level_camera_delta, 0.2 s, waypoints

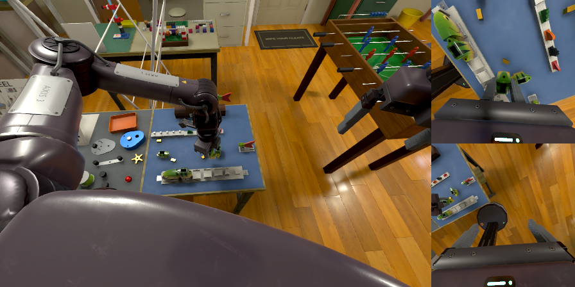R 309 270 181, 0 100 0, 95 0 -30, 110. L -28 601 322, 1 100 1, 45 -1 89, 28. Base. Head 18 59. Camera 1499, 0 86 51, 100 0 0

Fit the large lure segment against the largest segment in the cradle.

R501500500500500500500 L470510461499464501472 B500500500 E498500
